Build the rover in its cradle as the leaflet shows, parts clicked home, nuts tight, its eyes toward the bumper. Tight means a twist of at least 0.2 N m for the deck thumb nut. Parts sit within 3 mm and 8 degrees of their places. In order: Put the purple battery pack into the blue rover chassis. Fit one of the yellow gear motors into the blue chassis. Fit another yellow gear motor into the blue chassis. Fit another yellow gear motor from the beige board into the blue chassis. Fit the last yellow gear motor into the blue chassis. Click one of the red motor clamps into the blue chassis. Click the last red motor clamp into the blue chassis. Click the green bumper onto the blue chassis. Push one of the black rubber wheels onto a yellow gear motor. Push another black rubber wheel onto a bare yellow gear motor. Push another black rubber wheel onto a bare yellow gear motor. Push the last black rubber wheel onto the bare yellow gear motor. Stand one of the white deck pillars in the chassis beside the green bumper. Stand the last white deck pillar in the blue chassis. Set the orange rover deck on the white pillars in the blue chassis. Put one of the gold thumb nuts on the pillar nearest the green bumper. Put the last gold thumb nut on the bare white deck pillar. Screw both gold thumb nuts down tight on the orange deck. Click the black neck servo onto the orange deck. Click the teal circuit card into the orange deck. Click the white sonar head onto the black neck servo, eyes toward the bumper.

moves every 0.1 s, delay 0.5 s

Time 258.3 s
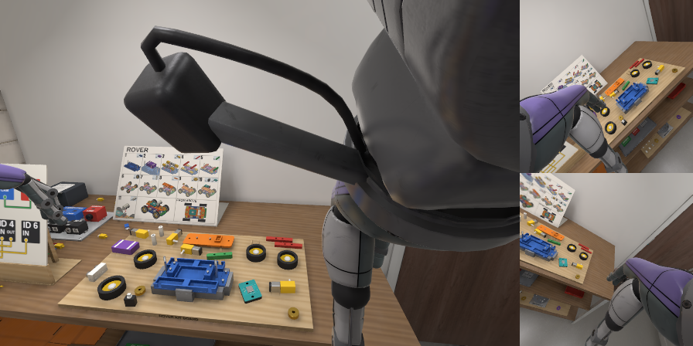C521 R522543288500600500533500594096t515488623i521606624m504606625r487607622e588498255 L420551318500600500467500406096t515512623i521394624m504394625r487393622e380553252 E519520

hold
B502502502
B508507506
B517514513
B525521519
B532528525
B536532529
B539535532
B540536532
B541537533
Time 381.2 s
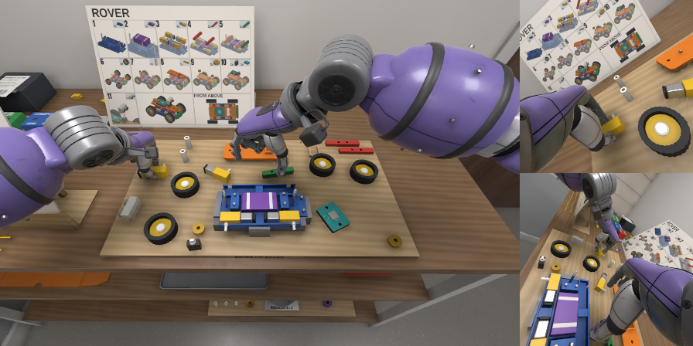C551 R503587326500600500410500544052t515501624i515592625m507544575r490541566e592548288 L442607339498600501508501400004t516466624i516438625m506455563r490458556e392558259 E500550

R500482507484505507500 Lt500501500i500498500
R500481507484505507500 L500499500t500502500i500498500
R501481507483505508500 L500498500t500506500i500495500m500501504r500501504
R500482507483505508500 L500496500i500496500r500502506
R500483506483505508500 L500494500i500498500m500500507r500502506
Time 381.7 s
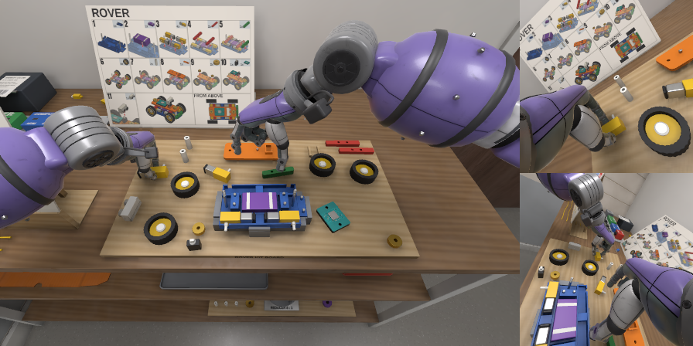C551 R502583328494599487412501547052t515501624i515592625m507544575r490541566e591547289 L442607339498600501508501400007t515468624i515437625m506455563r490458556e392558259 E500550

R500483506483505508500 L500491501499500499500m500500506r500501506
R501484505484504507500 L500489501m500500503
R501483505483505507500e494497504 L500488501499500498500t500502500i499500500m500500502r500500503
R500483505483505507500e494497503 L500490500m500500502r500500502
R501483505483505508500e494499503 L500492500m500500503
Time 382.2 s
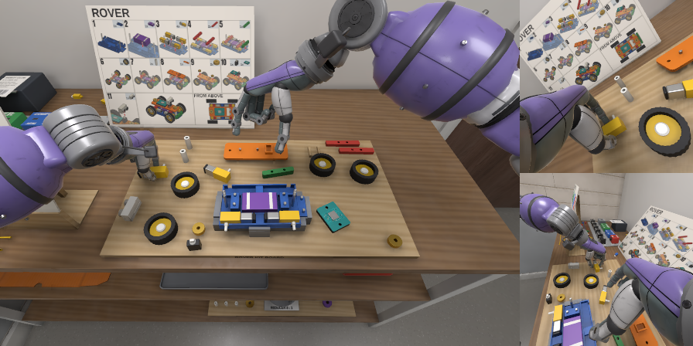C551 R502573330479589460416505554052t515501624i515592625m507544575r490541566e588547291 L442606339498600501508501400014t515473624i515432625m506456566r490459559e392558259 E500550

R501483505483505508500 L500495501
R501484505483505507500 Lm500500502
R500484505483505507500
R500484505483505508500
R500484504483505508500
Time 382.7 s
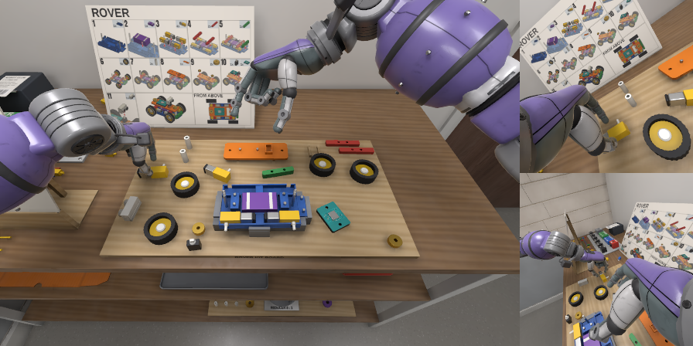C551 R502563332464569438420511559052t515501624i515592625m507544575r490541566e584546293 L442601339500600500509500400017t515475624i515431625m506456571r490460565e391556260 E500550

R500484504483505508500
R500483504483505508500
R500484503483505507500
R500484503483505507500
R500485504483505508500
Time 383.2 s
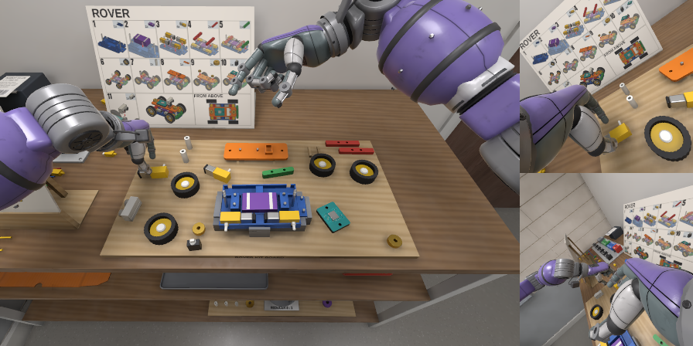C551 R501552334448538424424520562052t515501624i515592625m507544575r490541566e581548294 L442600339500600500508500400017t515476624i515431625m506457574r490460566e391556260 E500550

R500488505484505508500
R499492506484505508500e502507497
R498499507486504506500e500507498
R498504507488503505500e496511498
R499504505e494510499
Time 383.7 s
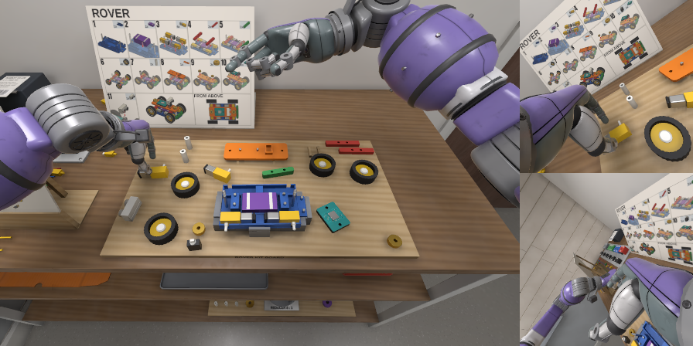C550 R501543336438507422426529561052t515501624i515592625m507544575r490541566e580551293 L442600339500600500508500400017t515476624i515431625m506457574r490460566e391556260 E500550

R499502502498501501500e498504499
hold
hold
L500508500
L500515500t500498500i500503500
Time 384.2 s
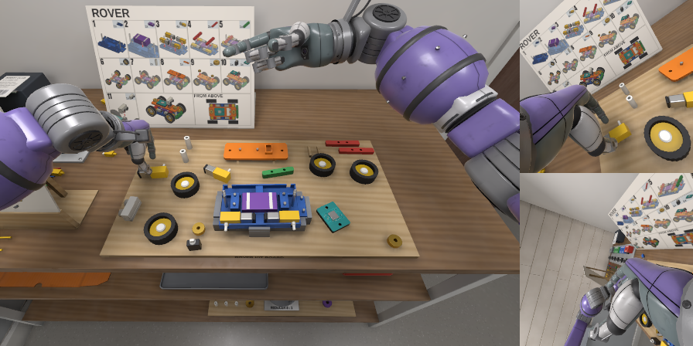C551 R500540340434481428427535558052t515501624i515592625m507544575r490541566e579555292 L442600339500600500508500400017t515476624i515431625m506457574r490460566e391556260 E500550

L500518500t500496500i500505500
L499515500
L499509500t500496500i501505500
Lt500497500i501505500
Lt500497500i501505500
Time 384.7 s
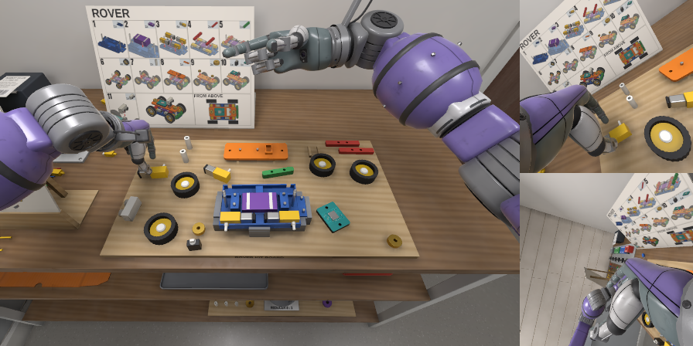C550 R500540340433480428427535558052t515501624i515592625m507544575r490541566e579555292 L442602339500600500508500400017t515476624i515431625m506457574r490460566e392557260 E500550

Lt500497500i500505500
Lt500501500i500501500
Lt501490497i502511496m500500499r500500499
R498500500 L501498500t502479493i504520491m500500497r500500497
R486501502 L502490500500503501500t503472489i505526488
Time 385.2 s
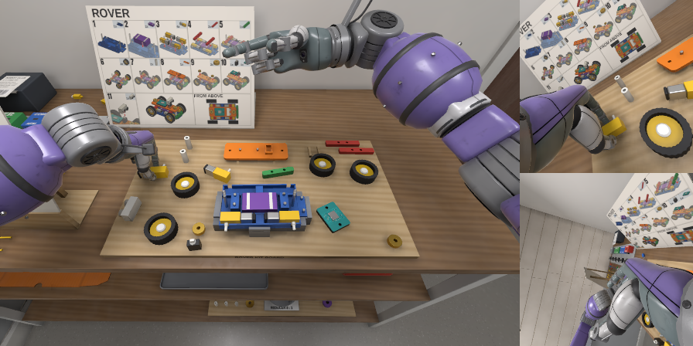C551 R500540340433480428427535558052t515501624i515592625m507544575r490541566e579555292 L442607339500600500508500400009t515471624i516438626m506457574r490460566e392559259 E500550

R473503504 L503481499500507503500m500500497r500500497
R469506501 L504480498499512506500m500500497r500500497
R474507497 L507482498499516507500m500500497
R486505497 L510485497499518508500m500500497r500500497
L509485497499518508500
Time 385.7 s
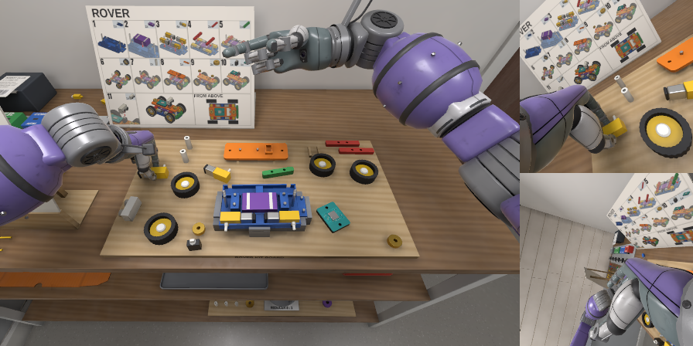C551 R499540340433480428427535558052t515501624i515592625m507544575r490541566e578555293 L442607339500600500508500400006t515470624i517441625m506457572r490460564e392558259 E500550

L509485497499518508500m500500497r500499497
L509486497499518508500e501490507
L509486497500518509500
L508485497500518509500m500500497r500499498
L507486497501518508500
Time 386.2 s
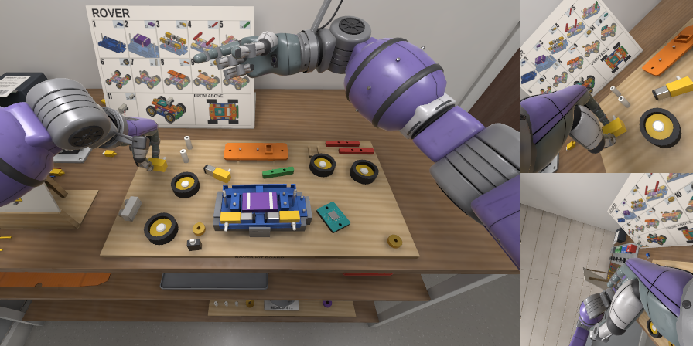C551 R487543340433480428427535558052t515501624i515592625m507544575r490541566e571557294 L445597338488599500483498401005t515469624i516441625m506456568r490460560e392554262 E500550

L507485497503518508500
L507485496504518509500m500499499r500498499
L506485496505517509500
L506486496506517508500
L505485497506516507500
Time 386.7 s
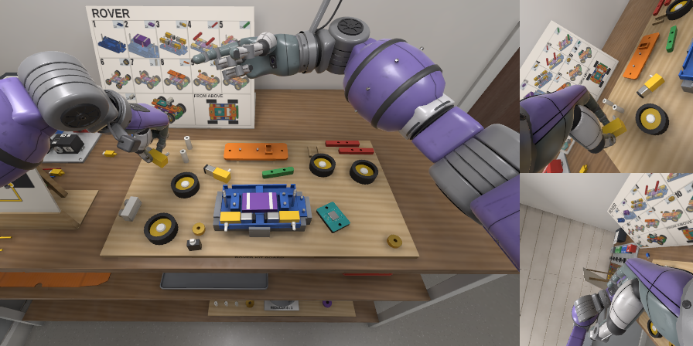C551 R487543340433480428427535558052t515501624i515592625m507544575r490541566e572557294 L448590337474596506453493412005t515469624i516441625m507456564r490459557e392550265 E500550

L505485496506517508500
L505485496506517508500
L506486496506517508500
L505486497506517508500
L505485497506517509500
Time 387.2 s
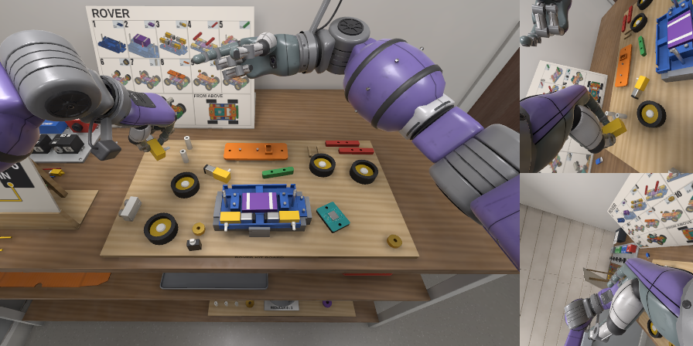C551 R487543340433480428427535558052t515501624i515592625m507544575r490541566e572557294 L452582336464590525429491430006t515469624i516441625m507455563r490456555e391547265 E500550

L504485496506517508500
L505486496506517508500
L504486497506517508500e497490497
L504485497506517509500
L504487497505516508500
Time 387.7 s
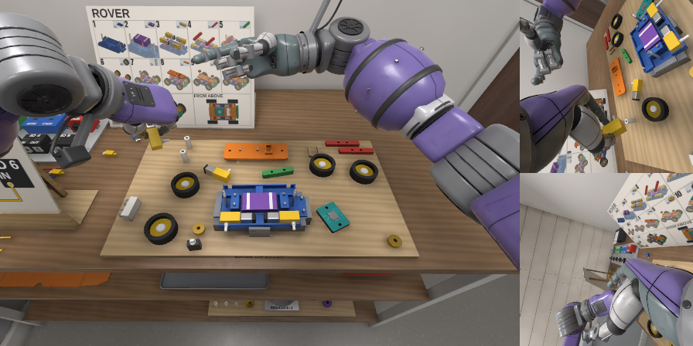C551 R487543340433480428427535558052t515501624i515592625m507544575r490541566e572557294 L454574335462580546413485454006t515469624i516441625m507455563r490456555e390544264 E500550

L503492498503510505500
hold
L500499500
hold
L500499499501501500500
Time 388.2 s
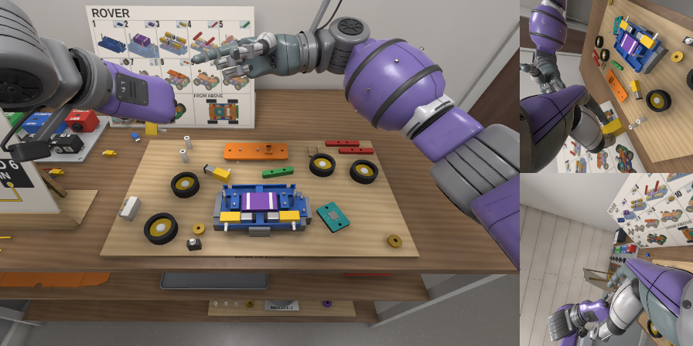C551 R487543340433480428427535558052t515501624i515592625m507544575r490541566e572557294 L457566334468569565405474480006t515469624i516441625m507455563r490456555e388539262 E500550

L501494498503507503500
L503489497505513506500
L504486497506517508500
L504486497506517509500
L503486498506517508500
L503486498506517508500
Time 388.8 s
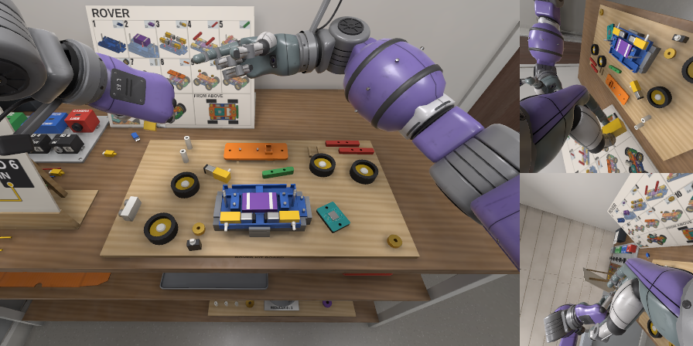C551 R487543340433480428427535558052t515501624i515592625m507544575r490541566e572557294 L457564333470566569405472486006t515469624i516441625m507455563r490456555e388539261 E500550

L503486498506517508500
L503485497506517508500
L503485498506517508500t505473490
L503485498506517509500
L504485498506517509500
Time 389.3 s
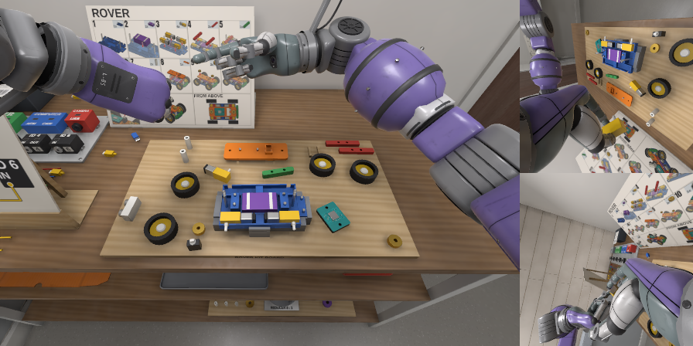C551 R487543340433480428427535558052t515501624i515592625m507544575r490541566e572557294 L460556332485554583410458510006t515469624i516441625m507455563r490456555e386536259 E500550

L504486498506517508500
L503486498506517508500
L503485498506517508500
L503484499506517508500e501493503
L503486499506517508500e502494504
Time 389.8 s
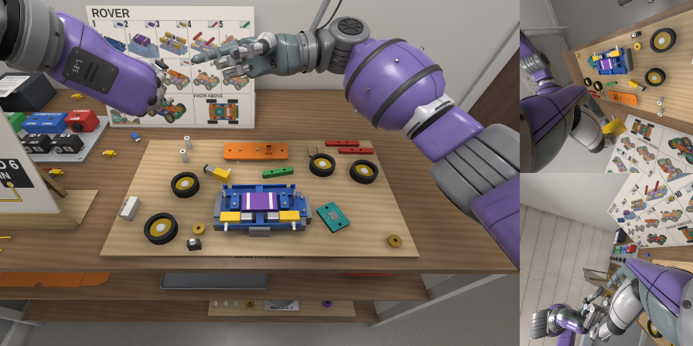C550 R487543340433480428427535558052t515501624i515592625m507544575r490541566e572557294 L462549331502544590422445529005t516468624i516441625m507455563r490456555e386534259 E500550

L503486499507517509500t502474489e502495504
L504489498507517508500
L505493498507516507500
L507498498508516506500
L509502497510517506500
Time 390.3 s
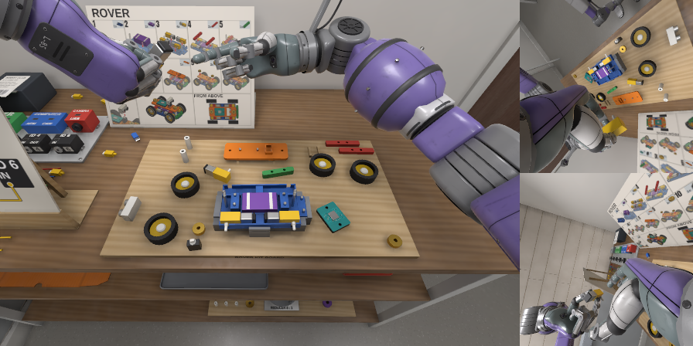C550 R487542340433480428427535558052t515501624i515592625m507544575r490541566e572557294 L465540330526536590445429544005t516468624i516441625m507455563r490456555e387531260 E500550

L509506497510517505500
L510508497510516504500
L510509498510514503500
L513509504507510502500
L515507511504506501500
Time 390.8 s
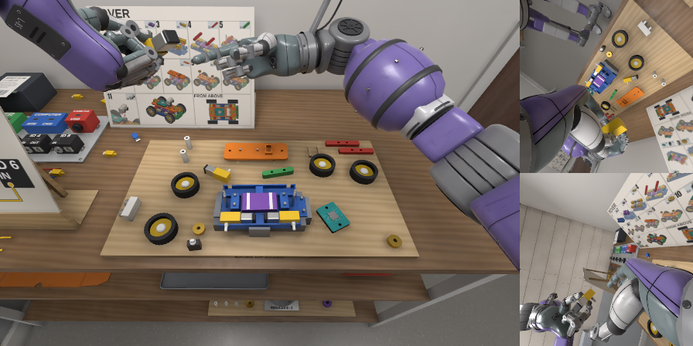C551 R487543340433480428427535558052t515501624i515592625m507544575r490541566e572557294 L468536329548529583470417547005t516468624i516441625m507455563r490456555e388531262 E500550

L511504510
hold
hold
hold
hold
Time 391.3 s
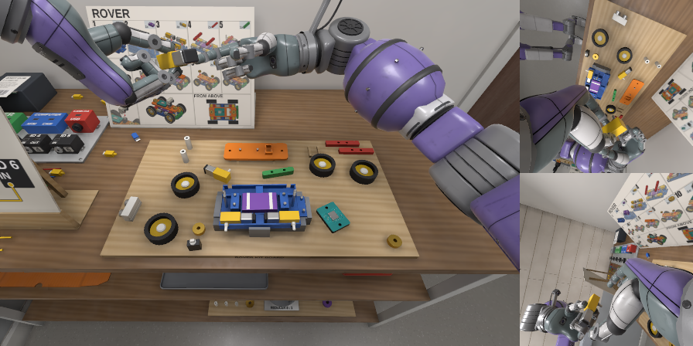C550 R487543340433480428427535558052t515501624i515592625m507544575r490541566e572557294 L475540329566520573485409538005t516468624i516441625m507455563r490456555e389535264 E500550

R504496497506498498500
R507492494511496495500
R509493493515495493500
R508500494516495492500
R507506495517495493500
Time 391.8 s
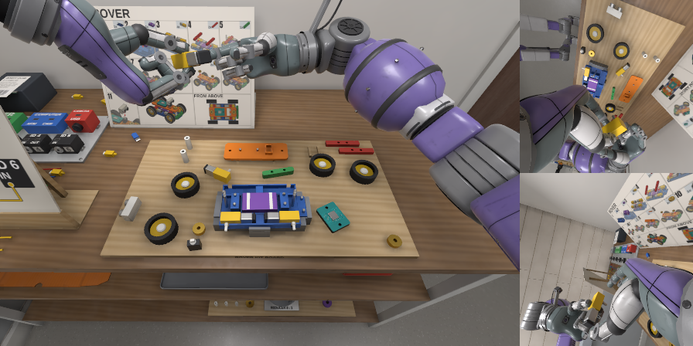C550 R487543340433480428427535558052t515501624i515592625m507544575r490541566e572557294 L477540331567519572486409538005t516468624i516441625m507455563r490456555e390535265 E500550

R505511495517495493500 L500499501499500500500
R504514496518495492500e505490501 L500495506496496499500
R504515496517495492500 L499491511492491498500e507491511
R504515496518495492500 L499492515489488497500
R504516496517495492500 L499495515487486497500
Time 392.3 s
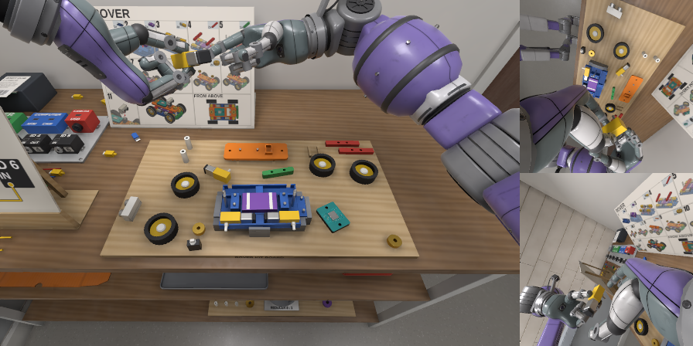C550 R491542337438503422426530560052t515501624i515592625m507544575r490541566e574551296 L477540331567519572486409538005t516468624i516441625m507455563r490456555e390535265 E500550

R503516496517495492500 L499504513487486497500
R503515496517495493500 L499510511488486496500
R503516495518495492500 L500516509487485496500
R503516495517495492500 L500519508487485496500
R503516495517495492500 L501521507487486497500
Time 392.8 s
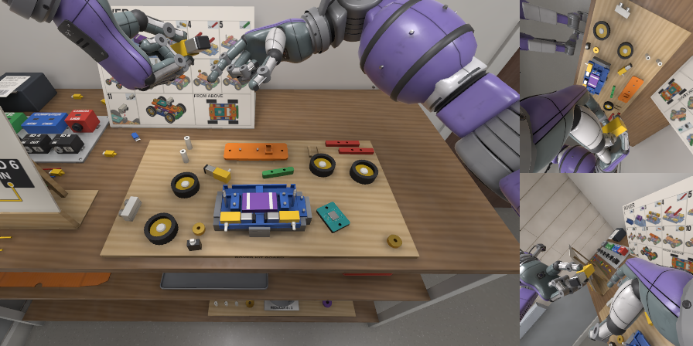C550 R493550335446533422424521562052t515501624i515592625m507544575r490541566e576548296 L476538335559525576479413545005t516468624i516441625m507455563r490456555e392533269 E500550

R503516494517495493500 L500522507487486496500
R503516494517495493500 L500521508487486496500t501474490
R503517494517495492500e511497496 L500521508487486497500
R503517494517495492500e511496496 L500521508487486497500
R504517494517495492500 L501522508488486496500
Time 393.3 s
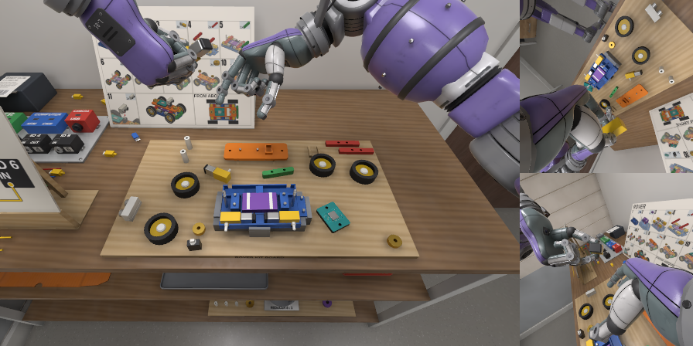C550 R496560333461565435421512560052t515501624i515592625m507544575r490541566e580546295 L475545341539543582458429557005t516468624i516441625m507455563r490456555e397534275 E500550

R504516494517495492500 L500521508488486496500
R504517494517495492500 L500521508487486496500e507504506
R504517493517495493500 L500521508487486497500e507502506
R504517492517495493500 L500521509487486497500
R505517492517495492500 L500521509487486496500
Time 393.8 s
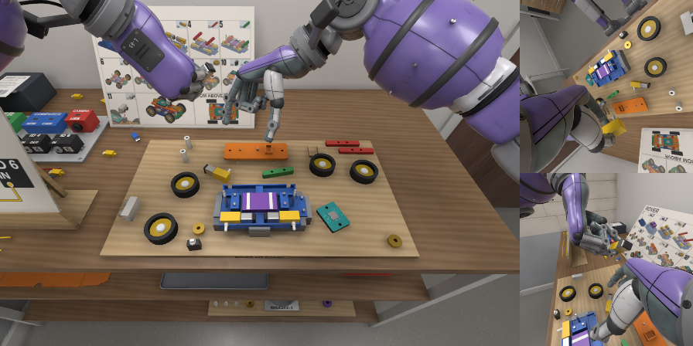C551 R498570330477587456417505555052t515501624i515592625m507544575r490541566e585545292 L475557345522560577439446559005t514468624i516441625m507455563r490456555e401537278 E500550

R505518492516495492500 L499522509487485496500
R503519494513496495500 L500522509488486496500t504474489i505525489
R502518496508498497500 L500521509488486497500
R501511498504499498500 L500521509487486497500
R501505499 L499522509487486496500
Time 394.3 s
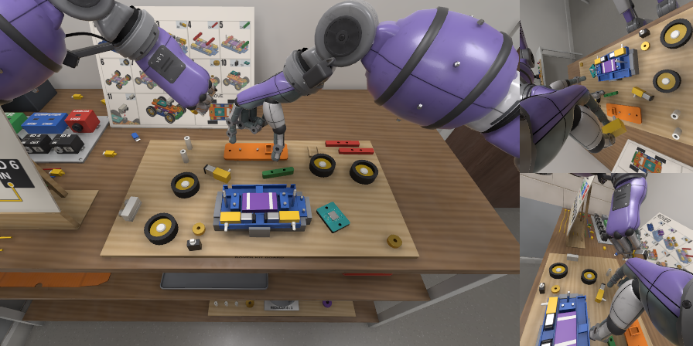C550 R501579328492598483412501548052t515501624i515592625m507544575r490541566e590546290 L474569349508576565422464552005t514468624i516441625m507455563r490456555e405539282 E500550

L499522509488486496500
L499521510488486497500
L499521511488486497500
L499521511488486496500
L498521512487486496500
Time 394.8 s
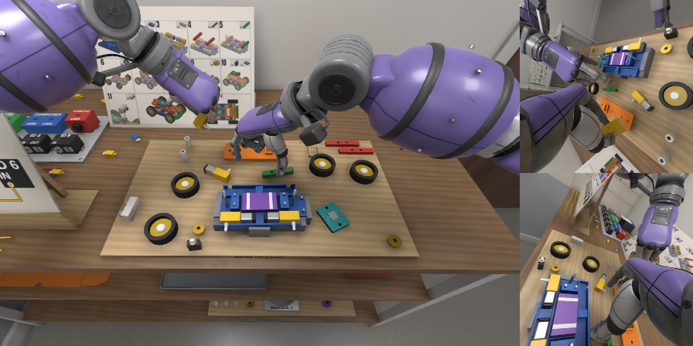C551 R503587326500600500410500544052t515501624i515592625m507544575r490541566e592548288 L474581353499589546409481536005t514468623i516440625m507455563r490456555e410544286 E500550

L498521513487486496500
L498521513488486497500
L498521512488486497500
L498521509491489498500
L499520506494493499500
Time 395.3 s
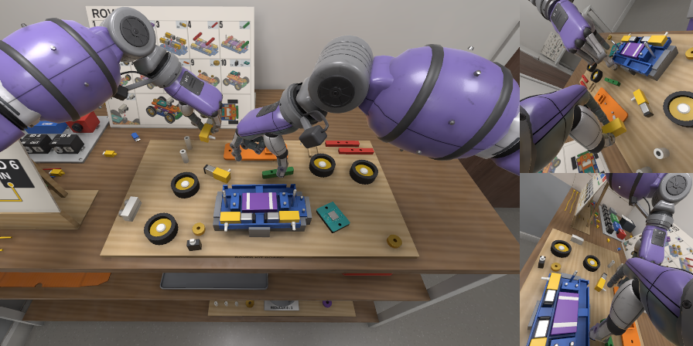C551 R503587326500600500410500544052t515501624i515592625m507544575r490541566e592548288 L473593358497597524401493514005t514468623i516440625m507455563r490456555e418548289 E500550

L499513503
L500504501500499500500
hold
L500500500
L500499500
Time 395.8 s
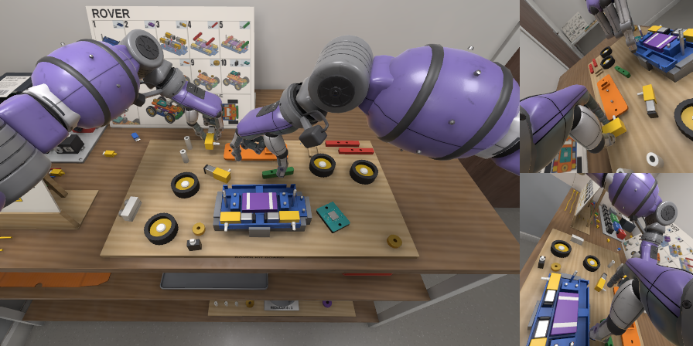C551 R503587326500600500410500544052t515501624i515592625m507544575r490541566e592548288 L472604363499600503400499493005t514468623i516440625m507455563r490456555e429551293 E500550

L502489499500497500500e491494499
L504479497500492500500t505475490e481490496
L506476493500487499500
L508479489500483499500
L506483487500480499500
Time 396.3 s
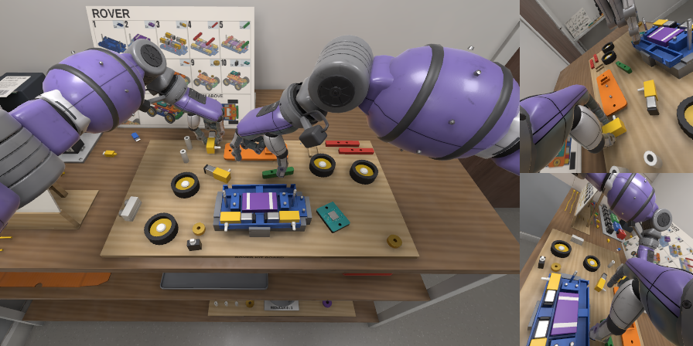C550 R503587326500600500410500544052t515501624i515592625m507544575r490541566e592548288 L472606363499600502400500491005t514468623i516440625m507455563r490456555e429552293 E500550

L502486487500480499500
L495490487500480499500
L490493486500480499500
L485496485500480499500
L482497485500480499500
